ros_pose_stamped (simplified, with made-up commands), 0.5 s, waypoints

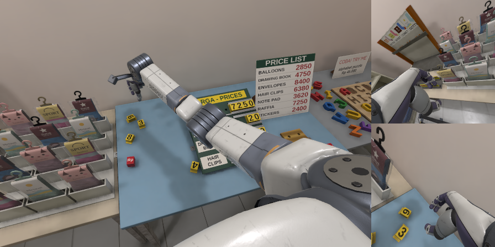R 776 -173 151, 0 0 -100, 100 3 0, 38, tips 15 20 124, 24 74 125, 6 73 125, -10 40 66, -22 39 60. L 470 391 264, 0 1 -100, -97 -25 0, 37, tips 15 -20 124, 24 -73 125, 6 -73 125, -10 -41 66, -21 -39 59. Base. Head -31 49. Camera 117 -39 695, 56 -33 -76, -51 -86 0
right_pose: {position: {x: 0.7763, y: -0.1734, z: 0.1507}, orientation: {x: 0.696, y: 0.718, z: -0.001, w: 0.001}}
right_gripper: {position: 0.0384}
right_thumb: {thumb_x: 0.0145, thumb_y: 0.0200, thumb_z: 0.1241}
right_index: {index_x: 0.0238, index_y: 0.0736, index_z: 0.1254}
right_middle: {middle_x: 0.0062, middle_y: 0.0732, middle_z: 0.1253}
right_ring: {ring_x: -0.0100, ring_y: 0.0402, ring_z: 0.0660}
right_little: {little_x: -0.0217, little_y: 0.0390, little_z: 0.0600}
left_pose: {position: {x: 0.4700, y: 0.3907, z: 0.2637}, orientation: {x: -0.792, y: 0.611, z: 0.001, w: 0.002}}
left_gripper: {position: 0.0373}
left_thumb: {thumb_x: 0.0147, thumb_y: -0.0204, thumb_z: 0.1242}
left_index: {index_x: 0.0237, index_y: -0.0727, index_z: 0.1250}
left_middle: {middle_x: 0.0062, middle_y: -0.0728, middle_z: 0.1252}
left_ring: {ring_x: -0.0099, ring_y: -0.0405, ring_z: 0.0659}
left_little: {little_x: -0.0211, little_y: -0.0393, little_z: 0.0591}
base: {forward: 0.0000, left: 0.0000, turn_left: 0.000}
head: {pan: -0.535, tilt: 0.862}

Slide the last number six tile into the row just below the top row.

right_pose: {position: {x: 0.7763, y: -0.1739, z: 0.1506}, orientation: {x: 0.696, y: 0.718, z: -0.001, w: 0.001}}
right_gripper: {position: 0.0383}
right_thumb: {thumb_x: 0.0146, thumb_y: 0.0198, thumb_z: 0.1241}
right_ring: {ring_x: -0.0100, ring_y: 0.0403, ring_z: 0.0660}
right_little: {little_x: -0.0215, little_y: 0.0390, little_z: 0.0600}
left_pose: {position: {x: 0.4697, y: 0.3900, z: 0.2641}, orientation: {x: -0.792, y: 0.611, z: 0.002, w: 0.002}}
left_gripper: {position: 0.0375}
left_thumb: {thumb_x: 0.0149, thumb_y: -0.0209, thumb_z: 0.1242}
left_index: {index_x: 0.0237, index_y: -0.0724, index_z: 0.1250}
left_middle: {middle_x: 0.0062, middle_y: -0.0725, middle_z: 0.1252}
left_ring: {ring_x: -0.0100, ring_y: -0.0404, ring_z: 0.0651}
left_little: {little_x: -0.0212, little_y: -0.0394, little_z: 0.0584}
base: {forward: 0.0156, left: 0.0553, turn_left: -0.001}
head: {pan: -0.533, tilt: 0.862}
